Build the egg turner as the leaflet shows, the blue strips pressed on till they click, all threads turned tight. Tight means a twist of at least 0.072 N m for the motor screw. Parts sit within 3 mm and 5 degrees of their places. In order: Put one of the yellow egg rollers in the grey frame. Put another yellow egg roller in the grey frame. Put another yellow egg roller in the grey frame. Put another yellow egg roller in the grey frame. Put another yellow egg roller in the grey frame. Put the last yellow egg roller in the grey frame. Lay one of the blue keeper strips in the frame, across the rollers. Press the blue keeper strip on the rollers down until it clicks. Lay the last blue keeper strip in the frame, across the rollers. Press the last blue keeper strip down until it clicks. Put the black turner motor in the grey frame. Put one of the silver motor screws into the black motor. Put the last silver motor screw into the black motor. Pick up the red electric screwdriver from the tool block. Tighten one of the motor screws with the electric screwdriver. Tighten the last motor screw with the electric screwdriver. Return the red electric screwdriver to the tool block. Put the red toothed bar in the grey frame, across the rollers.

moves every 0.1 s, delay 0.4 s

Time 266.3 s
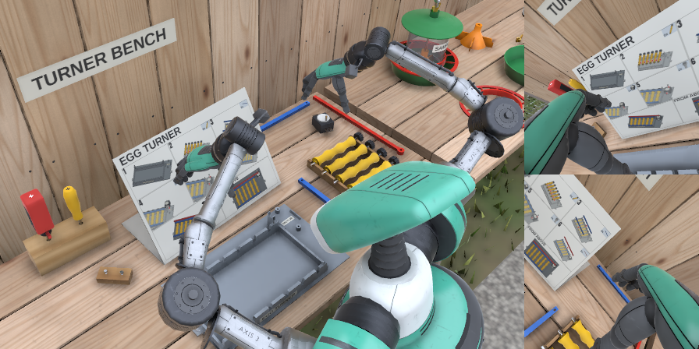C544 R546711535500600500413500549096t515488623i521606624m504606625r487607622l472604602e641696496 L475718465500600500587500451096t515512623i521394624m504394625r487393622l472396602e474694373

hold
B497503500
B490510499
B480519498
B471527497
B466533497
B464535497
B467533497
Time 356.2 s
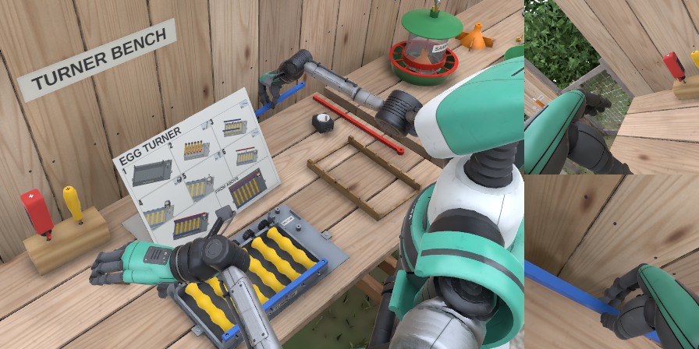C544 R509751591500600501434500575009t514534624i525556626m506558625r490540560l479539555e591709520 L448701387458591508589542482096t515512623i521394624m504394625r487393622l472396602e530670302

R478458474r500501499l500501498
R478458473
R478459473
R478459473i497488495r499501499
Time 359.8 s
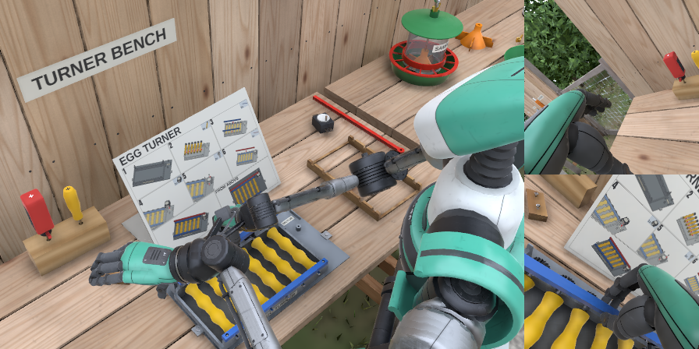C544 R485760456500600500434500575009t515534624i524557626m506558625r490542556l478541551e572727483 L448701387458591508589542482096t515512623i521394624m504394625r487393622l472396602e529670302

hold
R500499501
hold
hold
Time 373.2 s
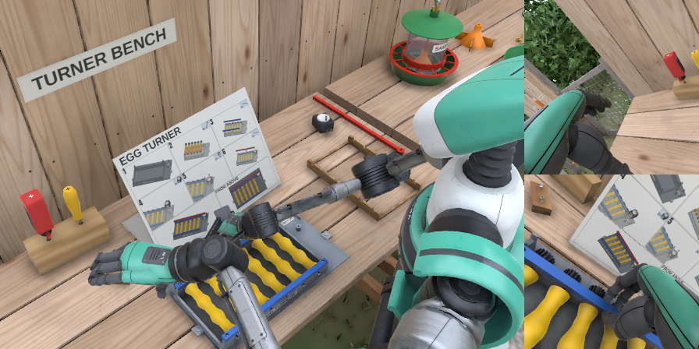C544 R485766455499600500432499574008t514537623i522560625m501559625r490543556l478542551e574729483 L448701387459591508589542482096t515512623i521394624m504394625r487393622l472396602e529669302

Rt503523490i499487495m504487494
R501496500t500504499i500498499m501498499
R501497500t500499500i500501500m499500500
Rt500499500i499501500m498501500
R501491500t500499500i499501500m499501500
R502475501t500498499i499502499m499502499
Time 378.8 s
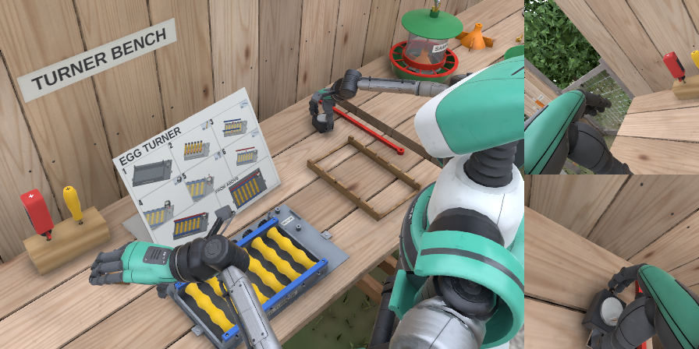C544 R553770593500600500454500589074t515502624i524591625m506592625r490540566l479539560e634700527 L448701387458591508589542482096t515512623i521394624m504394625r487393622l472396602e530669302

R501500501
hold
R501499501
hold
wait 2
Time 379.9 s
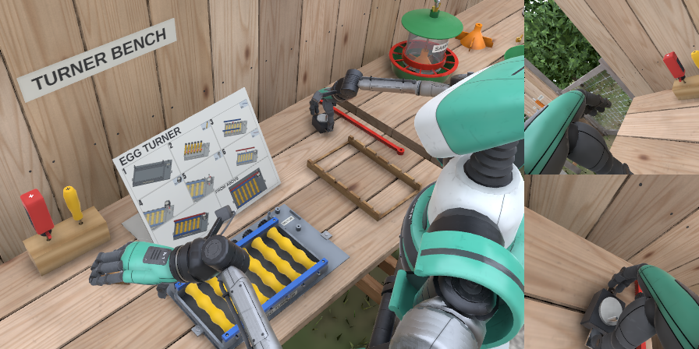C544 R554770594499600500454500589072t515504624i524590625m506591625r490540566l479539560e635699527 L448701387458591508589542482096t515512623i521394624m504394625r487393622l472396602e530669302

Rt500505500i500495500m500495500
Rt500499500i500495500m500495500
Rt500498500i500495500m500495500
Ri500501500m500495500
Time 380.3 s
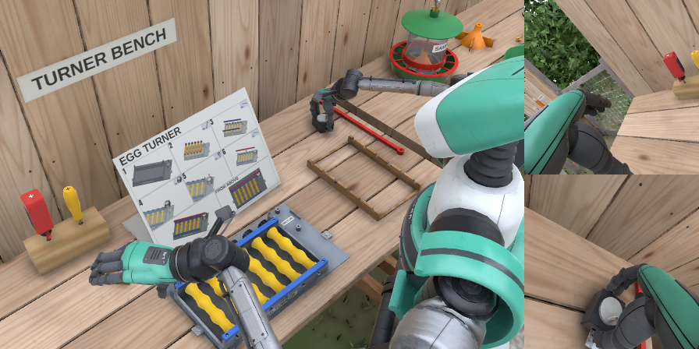C544 R554770594499600500454500589058t515510624i523583625m506584625r490540566l479539560e635699527 L448701387458591508589542482096t515512623i521394624m504394625r487393622l472396602e530669302

Ri500502500m500495500
Rt501507500i500497500m500499500
Rt501518498i499491499m500495498r500500498l500500498
Rt502528496i499486498m500490497r500500497
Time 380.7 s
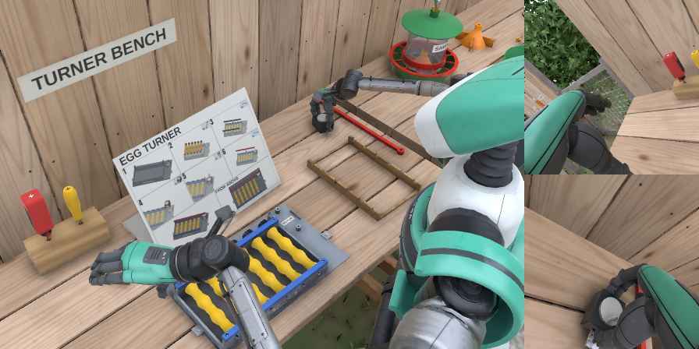C544 R553770594499600500454500589055t515509624i524579625m506579625r490540566l479539560e635699527 L448701387458591508589542482096t515512623i521394624m504394625r487393622l472396602e530669302

Rt501527496i499487498m500488497l501500497
R500489500t501527495i499485498m500486497r500500497
R500471500r500500497l501500497
R496456498500497500500t502527495
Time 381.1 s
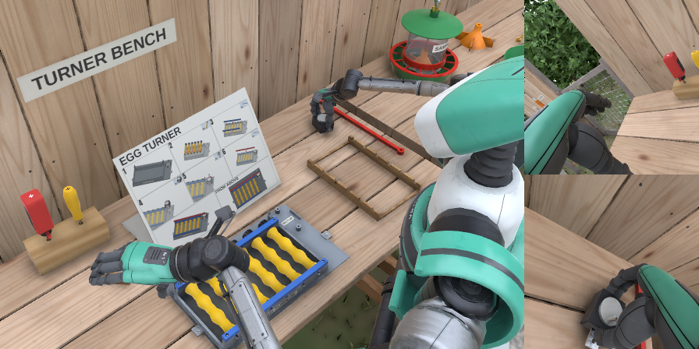C544 R554770594499600500454500589051t515512624i523578625m506578625r490540564l479539558e635699527 L448701387458591508589542482096t515512623i521394624m504394625r487393622l472396602e530669302

R490452492500490500500r500500497l500500498e506461509
R482454485500483500500l500500498e502461508
R475457480499476500500r499500497e497471506
R471459478499472500500
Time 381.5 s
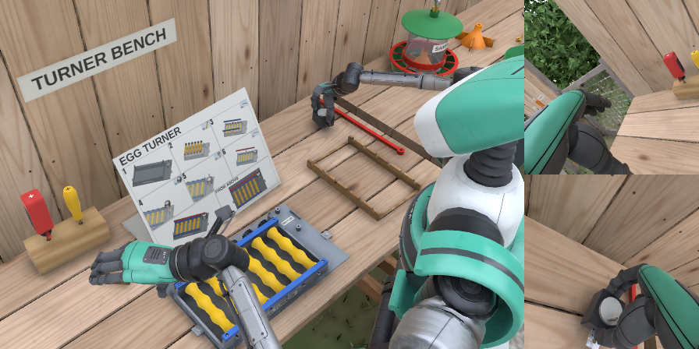C544 R553762594499600500454500589050t515512624i524578626m507578625r491540561l480539555e636696528 L448701388458591508589542482096t515512623i521394624m504394625r487393622l472396602e529669302

R471462478500471500500r499501498l500501499
R472463478500471500500
R472463478499471500500
R472464478499471500500r500502499l500501499
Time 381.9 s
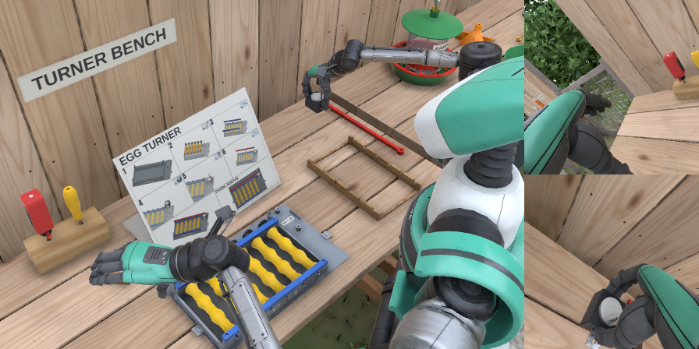C544 R545743586500600500431500572050t515512624i524577626m507577625r490540558l479539553e637681532 L448701387458591508589542482096t515512623i521394624m504394625r487393622l472396602e529670302

R472465478499471500500
R473466477500471500500
R475468476500471501500
R477472475500471501500
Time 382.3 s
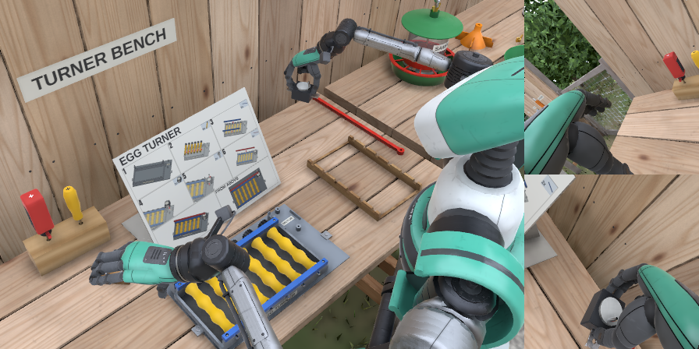C544 R533727577500600500407500536050t515512624i524577626m507577625r490541557l479540552e632687532 L448701387458591508589542482096t515512623i521394624m504394625r487393622l472396602e529670302

R480477474500472500500
R482482473500472500500
R485487472500472500500
R487492471500471500500
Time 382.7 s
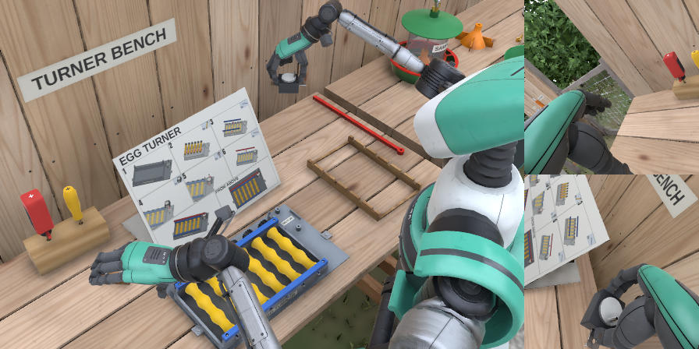C544 R522714567500600500400500493050t515512624i524577626m507577625r490542556l478541551e616693532 L448701387458591508589542482096t515512623i521394624m504394625r487393622l472396602e529670302

R490498470500471500500
R493503468499472500500
R495508467499472500500
R498513466500472500500
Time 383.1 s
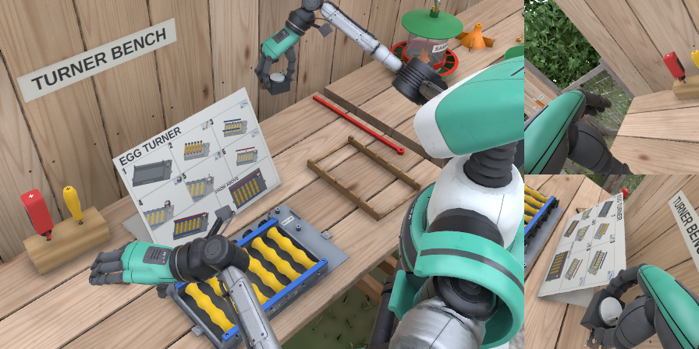C544 R515707555500600500412500452050t515512624i524577626m507577625r490542556l478541551e601692531 L448701387458591508589542482096t515512623i521394624m504394625r487393622l472396602e529670302

R501518466500472500500
R503522466500471499500e496504496
R505526465499471499500e500501499
R508530466499472500500e501504499
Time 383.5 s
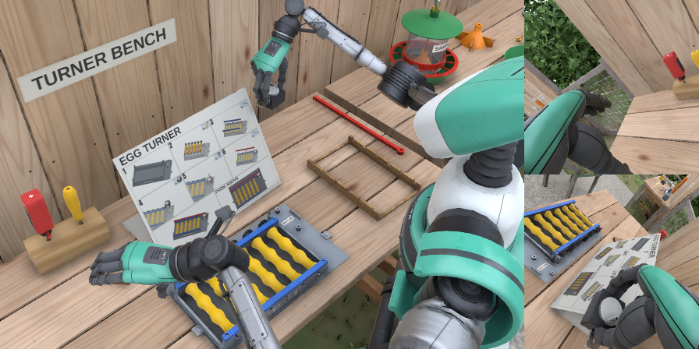C544 R512711539500600500445500417050t515512624i524577626m507577625r490542556l478541551e590693527 L448701387458591508589542482096t515512623i521394624m504394625r487393622l472396602e529670302

R509533465499472500500t503528495r500501499l500501500e501507498
R510534464500472500500e499507497
R510536464500472500500e497508496
R510535464499472500500e495507495
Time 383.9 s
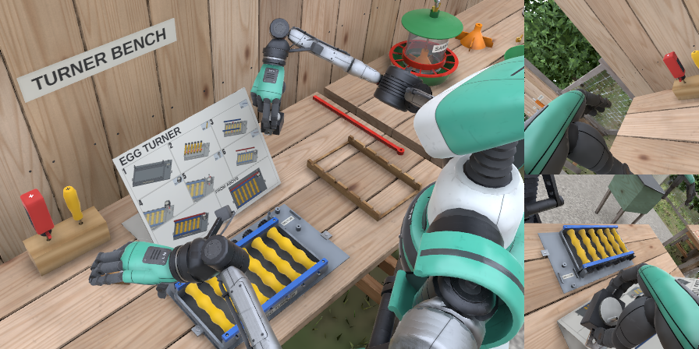C544 R514722524500600500485500401050t515512624i524577626m507577625r490542556l478541551e589696526 L448701387458591508589542482096t515512623i521394624m504394625r487393622l472396602e529670302

R510536464499472499500e492508493
R510536463500472499500e490506493
R510538463500473500500e491508492
R508539470500478500500
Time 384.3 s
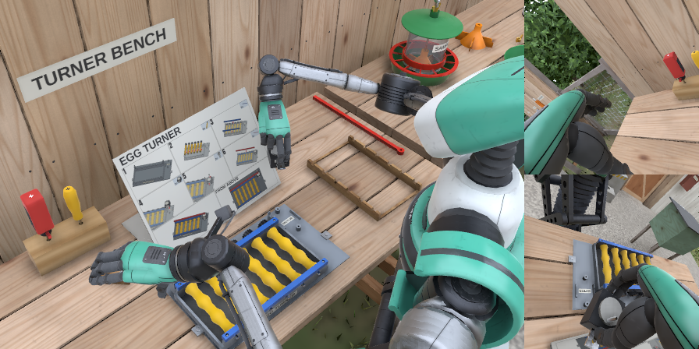C544 R517736510500600500522501403050t515512624i524577626m507577625r490543556l478542551e589698525 L448701387458591508589542482096t515512623i521394624m504394625r487393622l472396602e530669302

R506540479500486500500
R503531489500493500500
R501515497
hold
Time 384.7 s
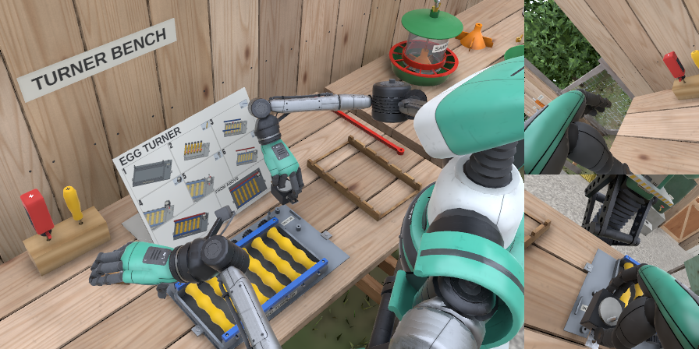C544 R522755493500600501562500422050t515512624i524577626m507577625r490543556l478542551e584703520 L448701387458591508589542482096t515512623i521394624m504394625r487393622l472396602e529670302

hold
R501498500
hold
hold
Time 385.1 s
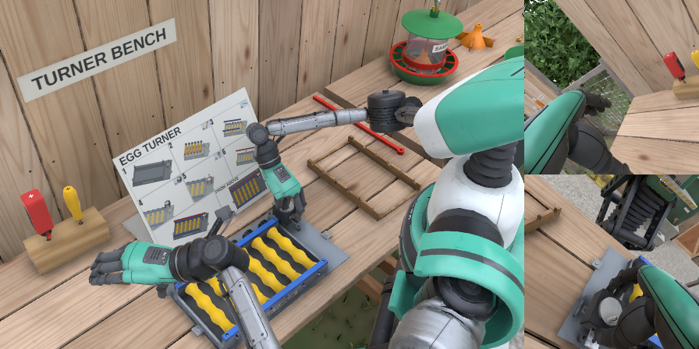C544 R523764491500600501567500426050t515512624i524577626m507577625r490543556l478542551e583706518 L448701387458591508589542482096t515512623i521394624m504394625r487393622l472396602e529670302

R502503500499500500500
R505507501
R504509501
R502509500
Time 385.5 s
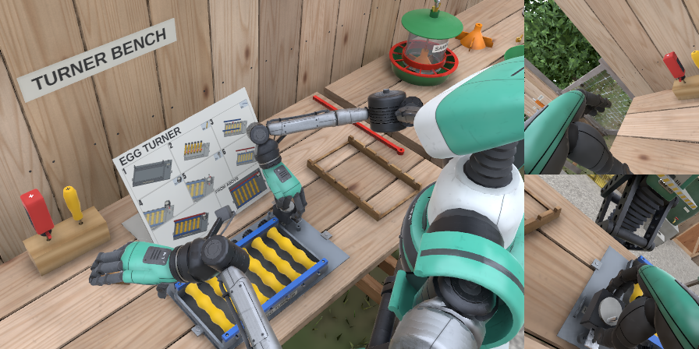C544 R523763491500600501567500426050t515512624i524577626m507577625r490543556l478542551e583706518 L448701387458591508589542482096t515512623i521394624m504394625r487393622l472396602e530670302

R500509499
R500508500500500501500
R500505500
hold
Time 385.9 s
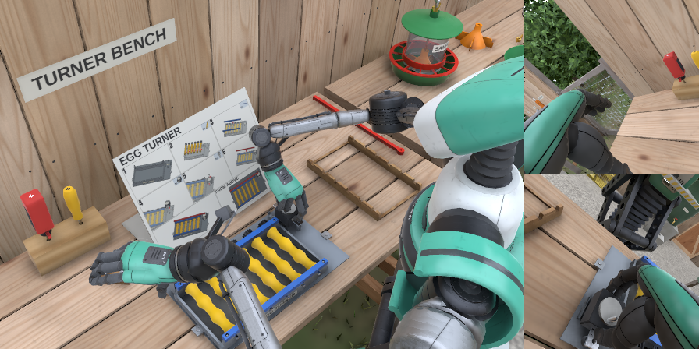C544 R524767491500600500567500426050t515512624i524577626m507577625r490543556l478542551e585707518 L448701387458591508589542482096t515512623i521394624m504394625r487393622l472396602e530670302

hold
R500500500t501514498i500493499m499493498
R500499500t500501500i500500501m500500501
Rt500499500i500501500m500501500
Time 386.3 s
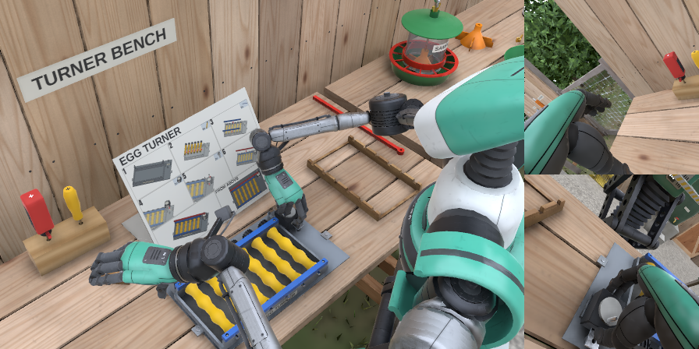C544 R524769491499600500567500426050t515512624i524577626m507577625r490543556l478542551e585708518 L448701387458591508589542482096t515512623i521394624m504394625r487393622l472396602e529670302

R500496500t500499500i500502500m500502500
R501481500t500499500i500502499m500502499
R505466498t500498500i500503500m500503500
R517464493t500493500i500509500m500509500r500498504l501498502
R531469488t500496500l500499503e526489517
R541476484r500498507l501498505e532489518
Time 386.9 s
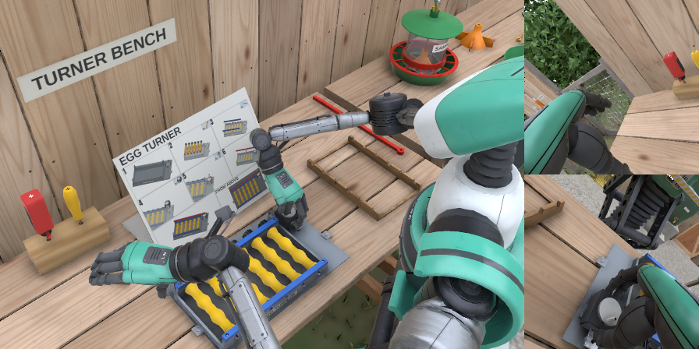C544 R524766491500600500567500426055t515509624i524580626m506579625r490543556l478542551e585707518 L448701387458591508589542482096t515512623i521394624m504394625r487393622l472396602e529670302

R542481484l500499504
R527490490r500500504l500500502
R509497496r500500502l500500502
Rr500500502
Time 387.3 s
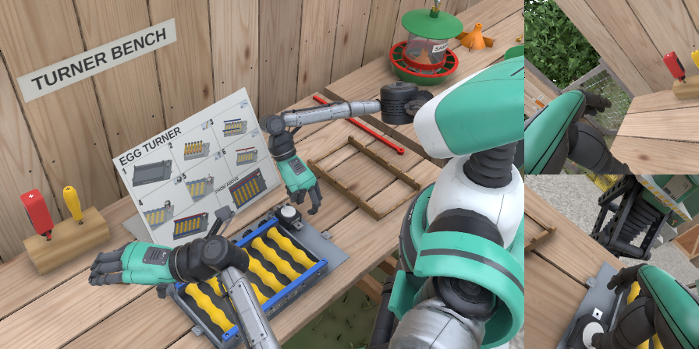C544 R533753487499600500567501426068t515505624i524588626m507587625r490541559l478541553e591704523 L448701387458591508589542482096t515512623i521394624m504394625r487393622l472396602e529670302

hold
Rr500500502l501500501
Rl501500501
B500501497
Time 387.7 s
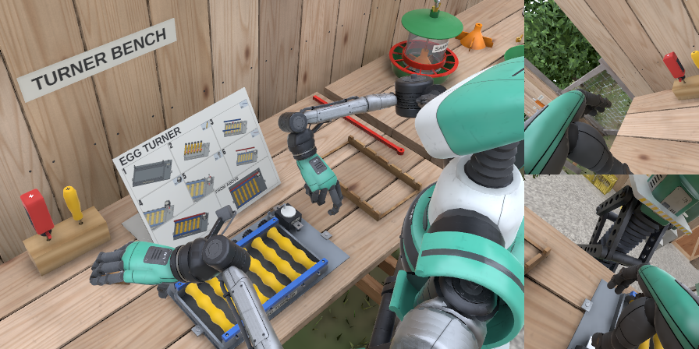C544 R543750484499600500567501426069t515505624i524589626m507588625r490541565l478540558e600701527 L448701387458591508589542482096t515512623i521394624m504394625r487393622l472396602e530670302

Rl500499501 B500503490
B501507479
B502512468
B502516457
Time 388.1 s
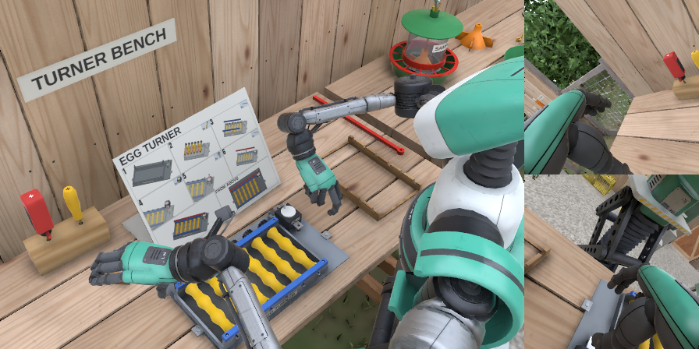C544 R543750484500600500567500426069t515505624i524589626m507588625r490541566l479540559e600701527 L448701387458591508589542482096t515512623i521394624m504394625r487393622l472396602e529670302

B503519448
B503522440
B504524433
B504526427
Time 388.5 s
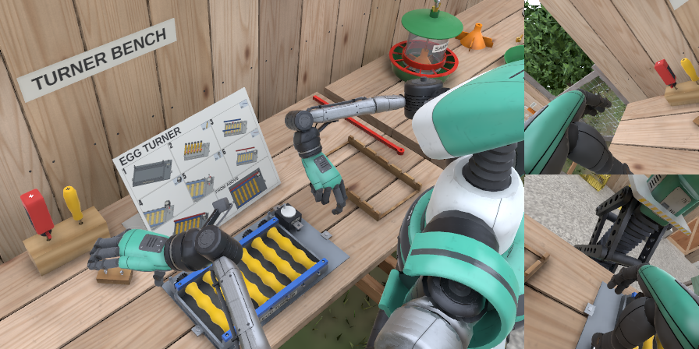C544 R548750485500600500560500420069t515505624i524589626m507588625r490541566l479539560e609701523 L444701398459591512587542474096t515512623i521394624m504394625r487393622l472396602e517670305

B505527424
B505528422
B505528421
B505528422
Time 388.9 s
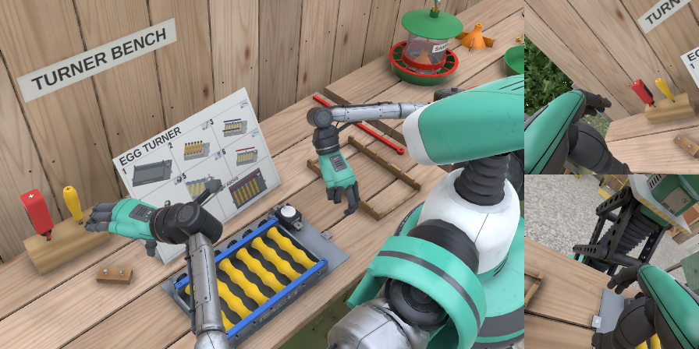C544 R558750485499600500542500409069t515505624i524589626m507588625r490541566l479539560e626701510 L440700420462591520580542457096t515512623i521394624m504394625r487393622l472396602e493670315

B505526426
B504525431
B503523437
B503520444
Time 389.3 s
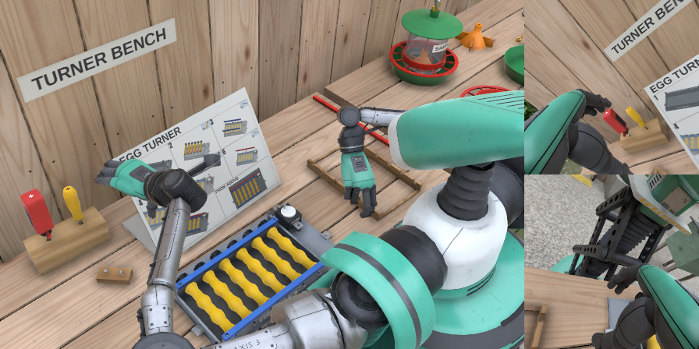C544 R570750482500600500520500402069t515505624i524589626m507588625r490541566l479539560e642701491 L440701447468591528567542440096t515512623i521394624m504394625r487393622l472396602e467670332

B503516453
B502513463
B501510474
B500506485
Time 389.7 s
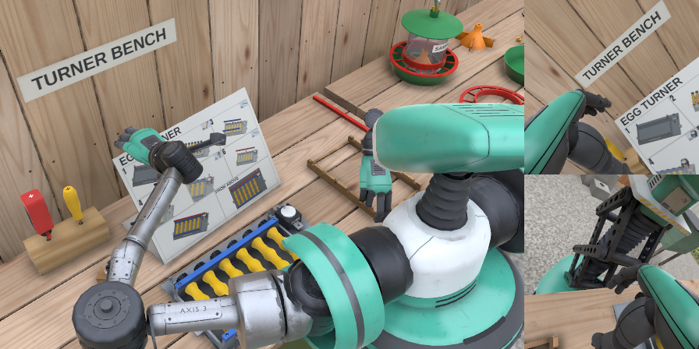C544 R579750479500600500503500400069t515505624i524589626m507588625r490541566l479539560e650701477 L444701467474591533556542429096t515512623i521394624m504394625r487393622l472396602e453670347

hold
hold
hold
hold
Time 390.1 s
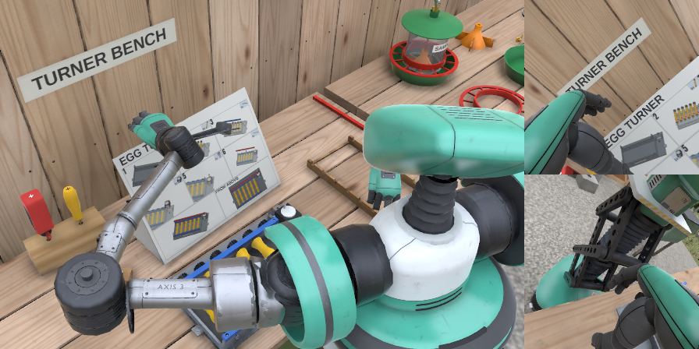C544 R583750476500600500492500400069t515505624i524589626m507588625r490541566l479539560e655701465 L448701478477591535548542423096t515512623i521394624m504394625r487393622l472396602e443670359

hold
hold
hold
hold
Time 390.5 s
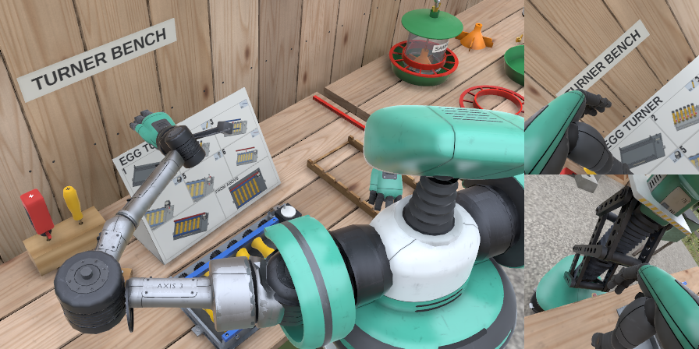C544 R584750476500600500492500400069t515505624i524589626m507588625r490541566l479539560e655701464 L449700478477591536548542423096t515512623i521394624m504394625r487393622l472396602e443670360

hold
hold
Li499500500m500513500r500505501
Li497500500m500539491r500528499l501515506
Li495500500m501556468r501560478l505546502
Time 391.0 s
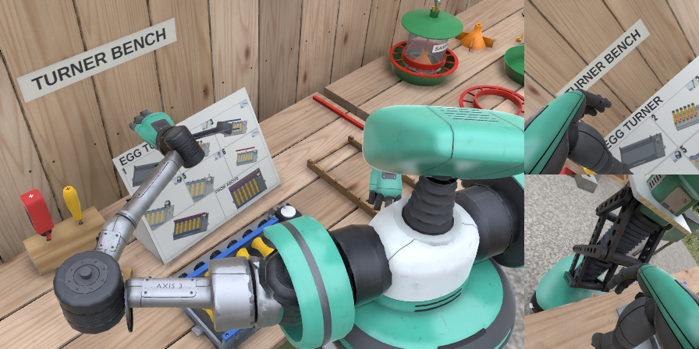C544 R583750476500600500492500400069t515505624i524589626m507588625r490541566l479539560e655701464 L448701478477591536548542423096t515512623i521394624m504394625r487393622l472396602e443670360

Li495500500m502545454r502558452l507563477
Lm502522461r504533448l506546454
Lr502507467l503518458
Ll500499480
Lm500500498r500500498l501500496
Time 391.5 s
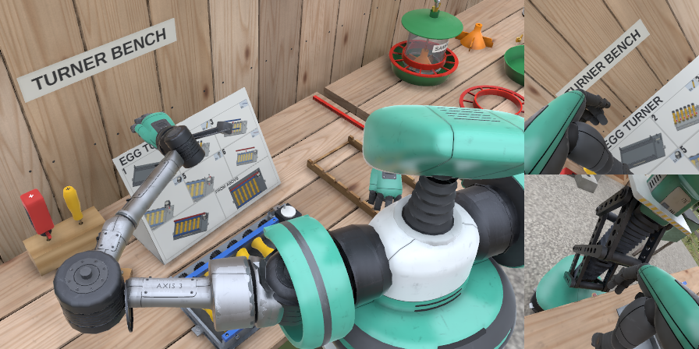C544 R583750476500600500492500400069t515505624i524589626m507588625r490541566l479539560e655701464 L448701478477591536548542423077t515512623i517395624m505445605r486442611l474430608e443670360

Lr500500499l501500497
Ll501500498
hold
hold
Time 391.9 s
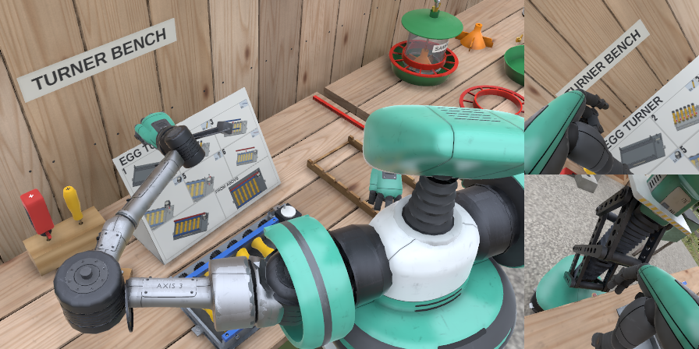C544 R583750476500600500492500400069t515505624i524589626m507588625r490541566l479539560e655701464 L448701478477591536548542423072t515512623i515395624m506456575r490460567l478461562e443670360

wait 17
L501500501500500499500
L503501503501500498500
L505501506503501496500
L507502508504502494500
L510502510504502492500
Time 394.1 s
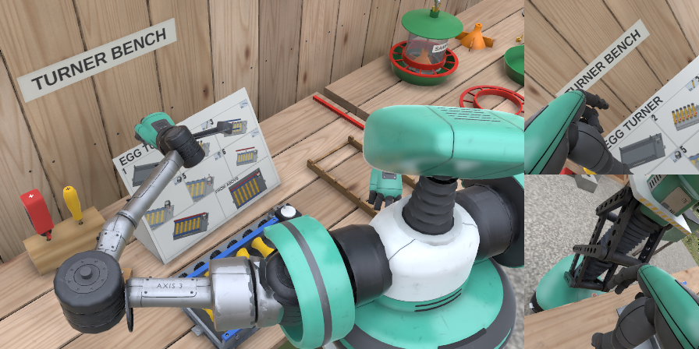C544 R583750476500600500492500400069t515505624i524589626m507588625r490541566l479539560e655701464 L448701478477591536548542423072t515512623i515395624m506456575r490460566l479461560e443670360

L512503513505502489500
L514503515506502487500e500507508
L517503517507502485500e500509509
L520504518507502482500e500509510
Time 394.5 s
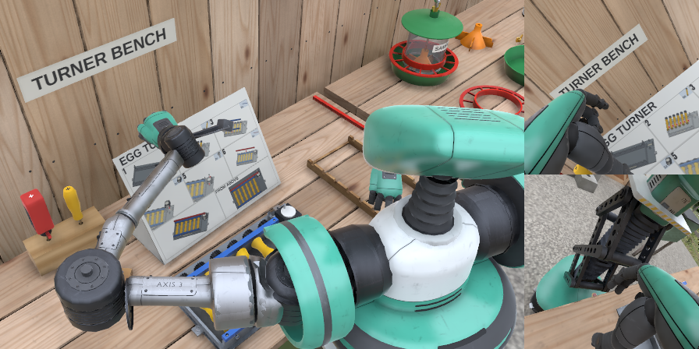C544 R583750476500600500492500400069t515505624i524589626m507588625r490541566l479539560e655701464 L452702482486590540550542424072t515512623i515395624m506456575r490460566l479461560e443670362

L521501520508502480500e500508510
L523503520509503477500e501511512
L523502520509503474500e501514510
L524501520509502472500e502516512
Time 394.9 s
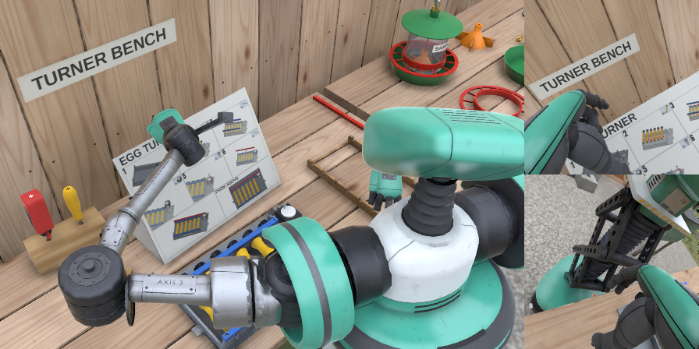C544 R583750476500600500492500400069t515505624i524589626m507588625r490541566l479539560e655701464 L460703490508587549557536427072t515512623i515395624m506456575r490460566l479461560e442673366

L524500520509501469500e502517511
L521498519509501466500e503519510
L518496517509501463500e504522509
L514495515509500461500e506526509
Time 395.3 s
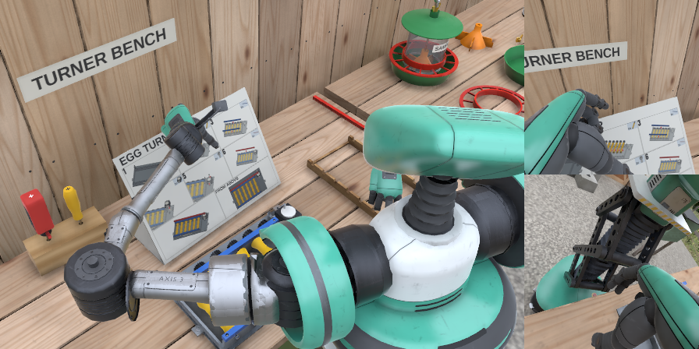C544 R583750476500600500492500400069t515505624i524589626m507588625r490541566l479539560e655701464 L472703499540570559566522428072t515512623i515395624m506456575r490460566l479461560e443679371

L508495513509499458500
L500495511509499456500
L491495508510498454500
L482489504513498451500
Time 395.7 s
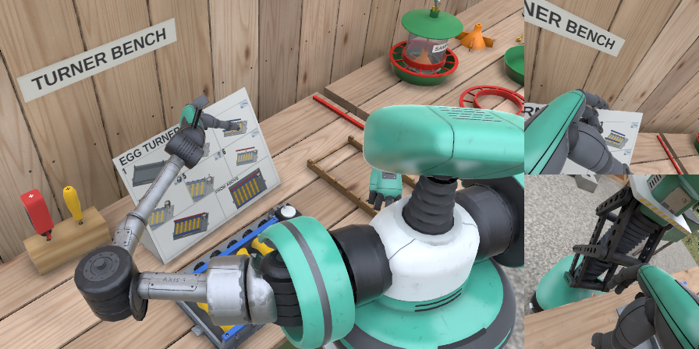C544 R583750476500600500492500400069t515505624i524589626m507588625r490541566l479539560e655701464 L480701506567537565570497429072t515512623i515395624m506456575r490460566l479461560e444685375

L475474499521499453500
L468453493530498461500e515528505
L460439485536494468500e513521509
L450436476538488472500e513518512
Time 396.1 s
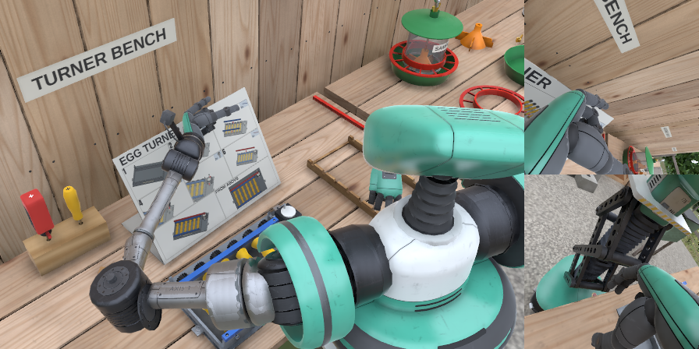C544 R583750476500600500492500400069t515505624i524589626m507588625r490541566l479539560e655701464 L479696511571479568558463428072t515512623i515395624m506456575r490460566l479461560e448698377

L439446466538482473500e515518513
L430461456537476472500e515516514
L424482447534471469500e516516513
L420505440530468465500e517516513
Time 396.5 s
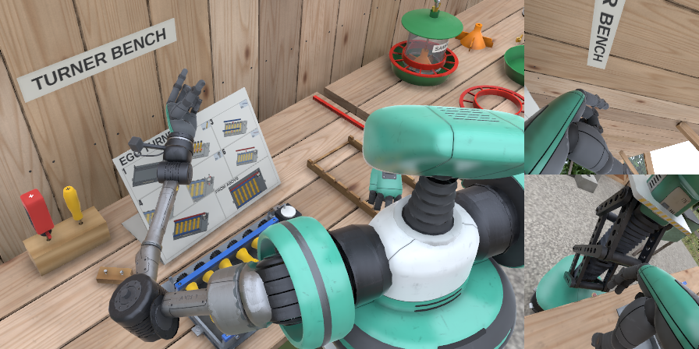C544 R583750476500600500492500400069t515505624i524589626m507588625r490541566l479539560e655701464 L459670504533415541543475413072t515512623i515395624m506456575r490460566l479461560e455711380

L418528433526465459500e516514512
L422549429523465453500e514512510
L434565432520469450500e512509509
L451574439518474450500e509507507
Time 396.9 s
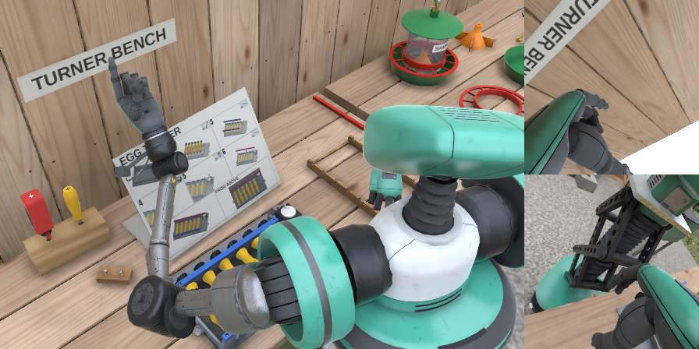C544 R583750476500600500492500400069t515505624i524589626m507588625r490541566l479539560e655701464 L429660484489401502566491426072t515512623i515395624m506456575r490460566l479461560e459716384

L469578447517477451500e507505506
L487580454515479451500e506504505
L502576463513483452500e505503504
L511566473514487455500e503502502
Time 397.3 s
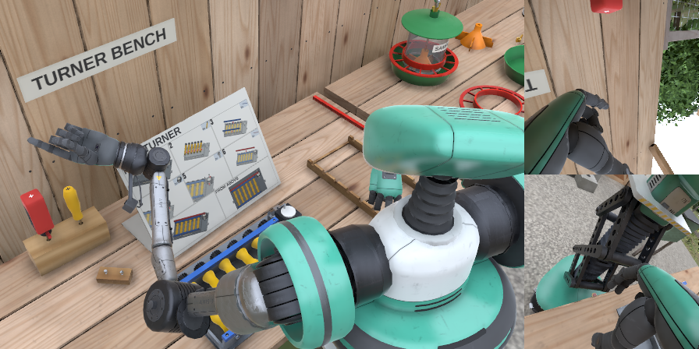C544 R583750476500600500492500400069t515505624i524589626m507588625r490541566l479539560e655701464 L394689449436441451577452458072t515512623i515395624m506456575r490460566l479461560e466722387

L514553483517491461500e500501499
L511538491520495469500e497499495
L505524498523497476500e495498492
L501513504526497482500e493496490
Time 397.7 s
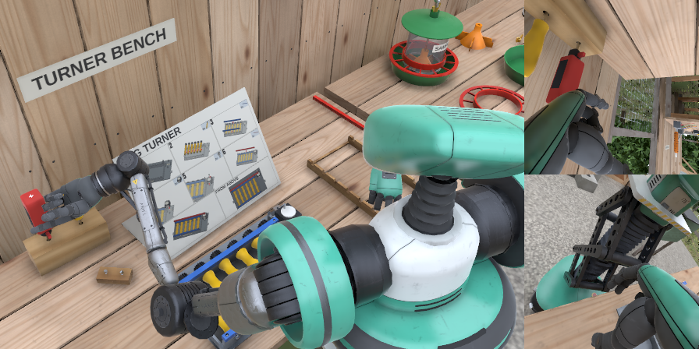C544 R583750476500600500492500400069t515505624i524589626m507588625r490541566l479539560e655701464 L392721432431494428546419463072t515512623i515395624m506456575r490460566l479461560e468724388

L499505508527497486500e492496489
L499498510527497488500e492496488
L500494511525497489500e492497488
L501490511524498490500e493497488
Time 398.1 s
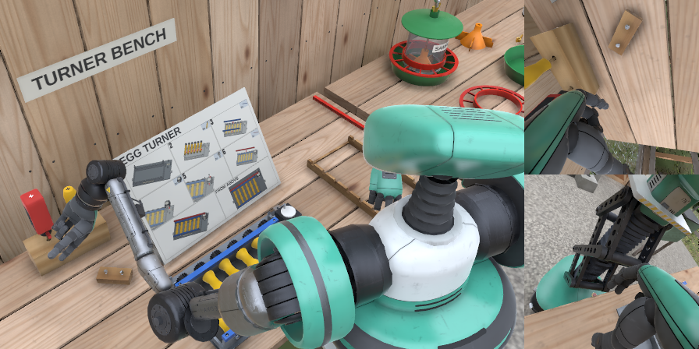C544 R583750476500600500492500400069t515505624i524589626m507588625r490541566l479539560e655701464 L397738429445544429513421441072t515512623i515395624m506456575r490460566l479461560e467724386

L503488511523499491500e495498488
L505487510521499491500e496498489
L506489509518500492500e498499490
L507491509516501492500e499501490
